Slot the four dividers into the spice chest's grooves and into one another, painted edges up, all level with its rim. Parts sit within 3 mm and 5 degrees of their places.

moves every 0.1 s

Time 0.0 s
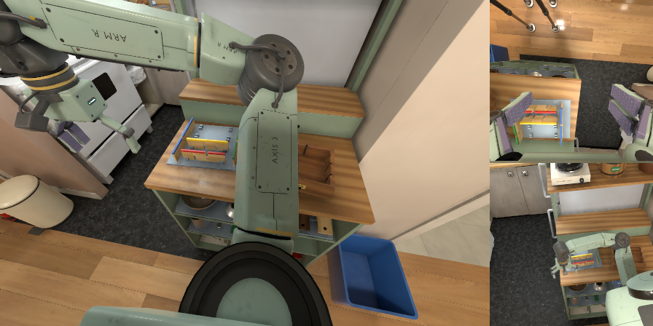C550 R424574325500600500401500511120e511537332

R500500500500500500460
R501501501500501500460
R503501502500504500460
R508503508500511500460
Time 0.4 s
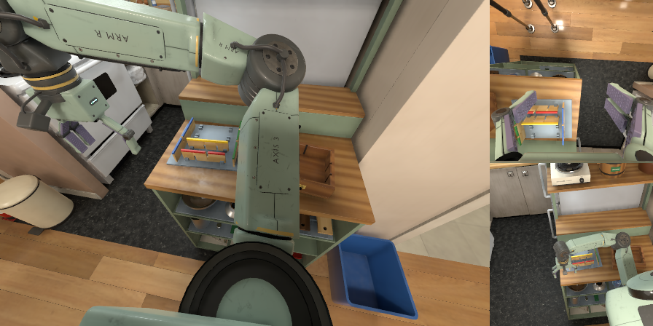C550 R425574326500600500401500515107e511537332

R516506514500520500460
R524510522500530500460
R529511526500537500460e531505496
R533512529500542500460e532511498
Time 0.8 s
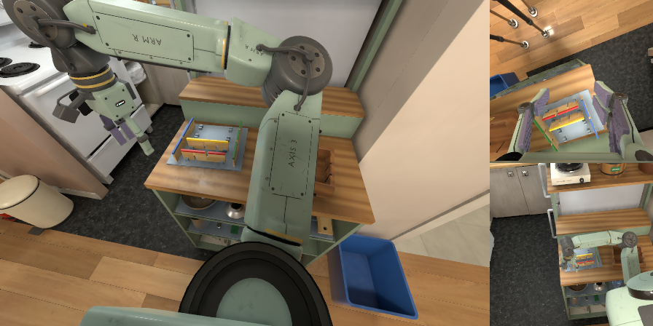C550 R435578336500600500418500558071e521537330

R534514530500543500460e532508495
R535514531500544500460
R534513531500544500460
R533513531500544500468e525509494
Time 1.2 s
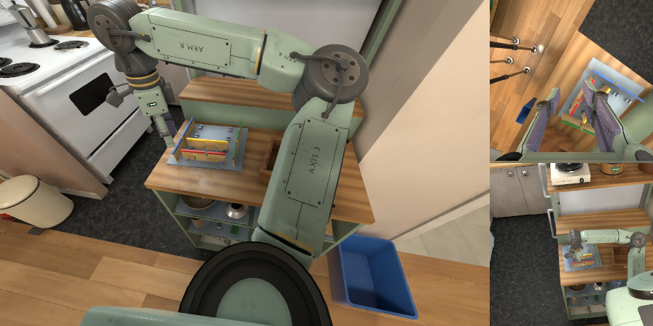C550 R450584349499600500470500596035e535539327

R533513530500543499500e523512495
R534514531500543499500e522505491
R535513531501544499500
R534513531501544500500e518503491
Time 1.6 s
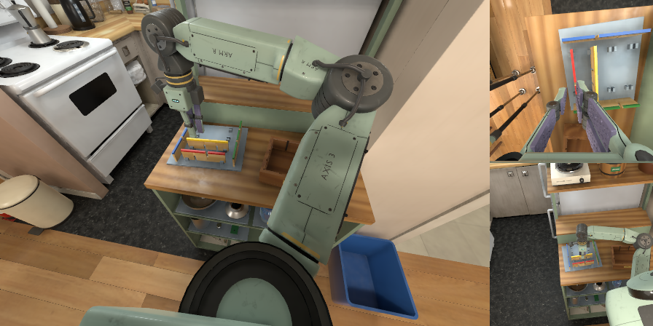C550 R464590362500600500534500594016e544541323

R534513531501544500500e517513496
R533514530500544500500e514511497
R533513530500544500500e512503494
R533513530501543499500e509500494
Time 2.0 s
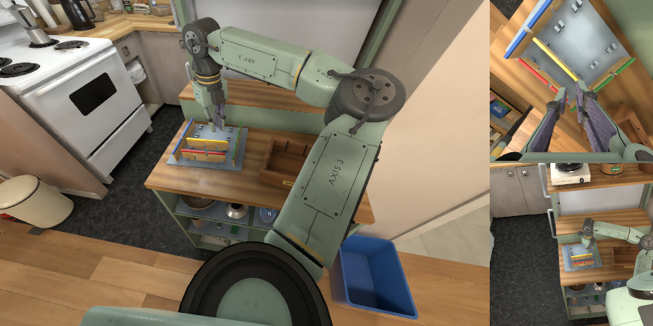C550 R479596375499600499584501554016e550545321

R534513530501543499500e507500495
R532513528501541500500
R529513526501538500500
R522513519500528500500
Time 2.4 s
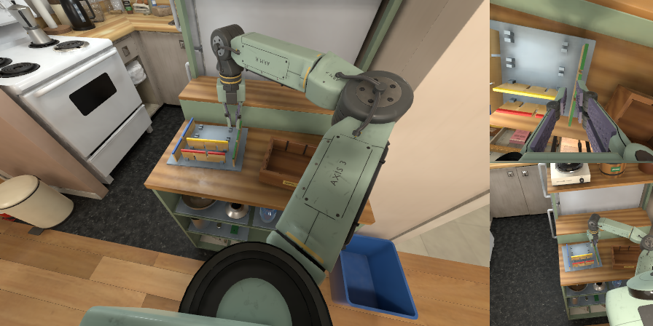C550 R490601385500600500600500505016e552545320

R513512512500517500500
R507510506501509499500
R502506503
R500503501
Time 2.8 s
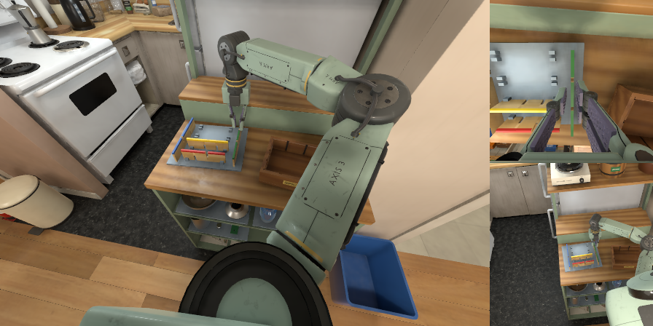C550 R494605389500600500599500488016e553547320

hold
hold
R500501499
R501506498499500501500
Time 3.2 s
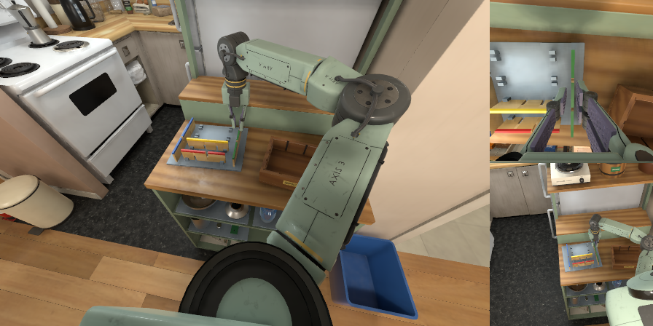C550 R494605389500600500599500488016e553547320

R502512498
R502516499
R501518500
R500518500
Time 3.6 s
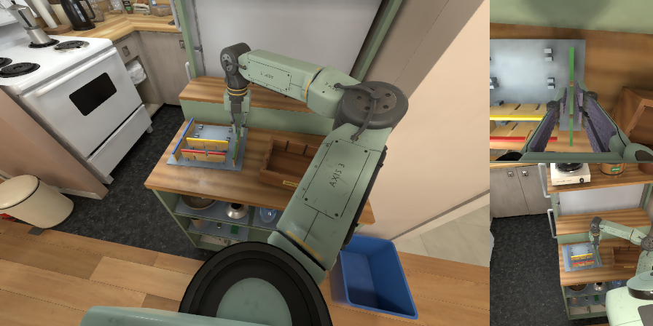C550 R495612388499600499599500488016e554550320

R500516500
R500511500
R500507500500500500484
hold
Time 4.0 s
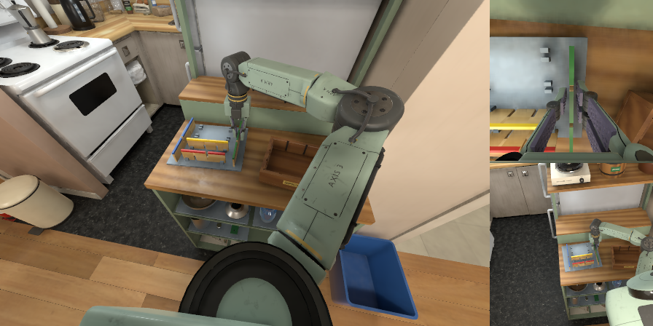C550 R495617388500600499599500488016e555552321

R500501500
hold
hold
hold
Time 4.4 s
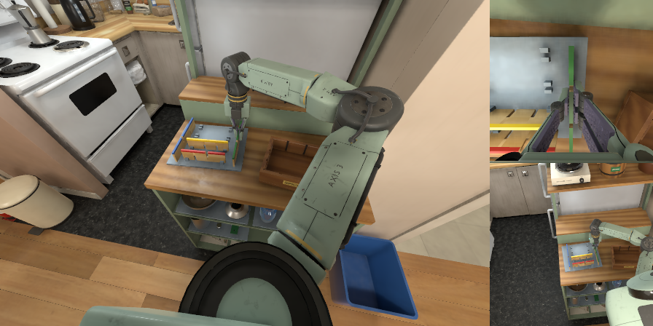C550 R495617388500600499599500488006e555552321

hold
hold
R500499500
R500496500
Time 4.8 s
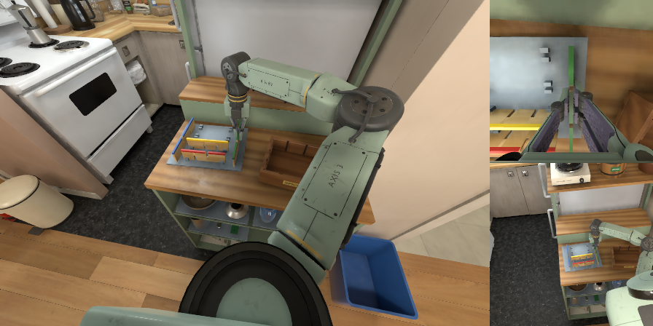C550 R495617388500600499599500488005e555552321

R500489500
R500476500
R500464500
R501460499500499500500
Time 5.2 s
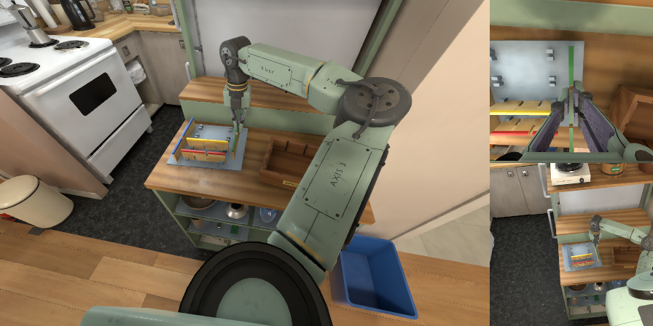C550 R495605388499600500599500488005e554548320

R503463497500497500500
R510475490500490500500
R518487482500482500500
R529496472501473500500
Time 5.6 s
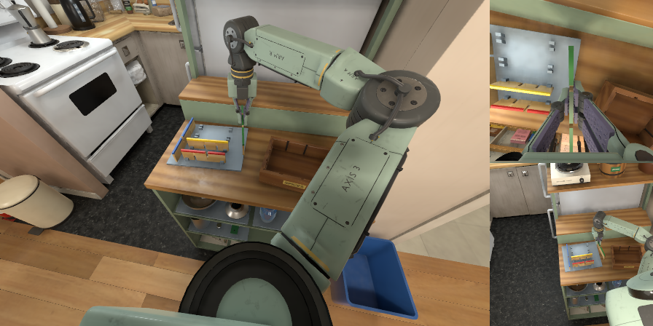C550 R499596384500600500600500502005e557543315

R538499463501465500500
R542500458501460501500
R542500457500459501500
R544501456500458501500
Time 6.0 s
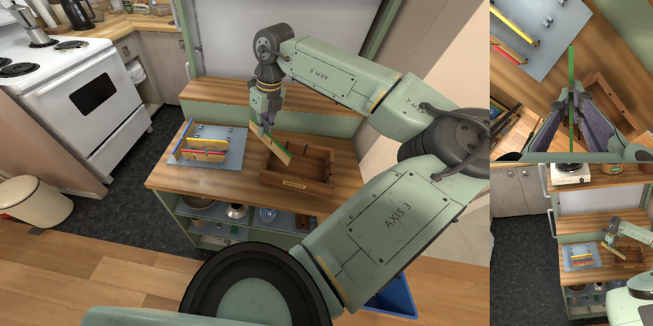C550 R518596365498600503580500561005e574548297

R544501456500458501500
R540501459500461501500
R533502466500467501500e518509457
R524505476500476500500e511502466
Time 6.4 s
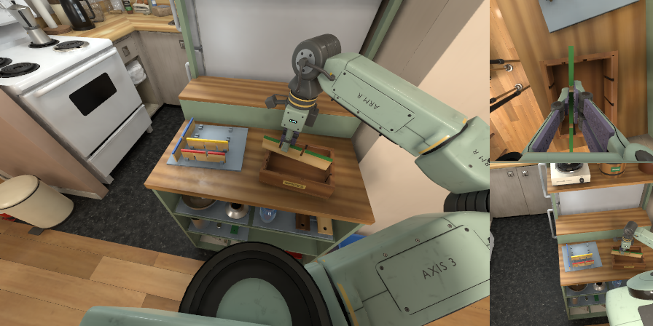C550 R534596349495600503538499593005e586556277

R515506485499486500500
R506506494499494500500
R501504499
hold
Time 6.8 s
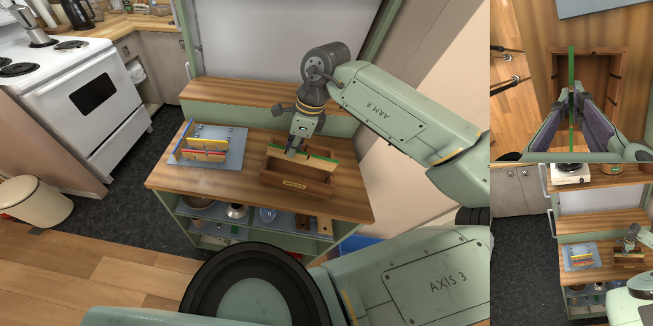C550 R536598347495600502530500595005e588557272

hold
hold
R501503500
R502506500
R501507500
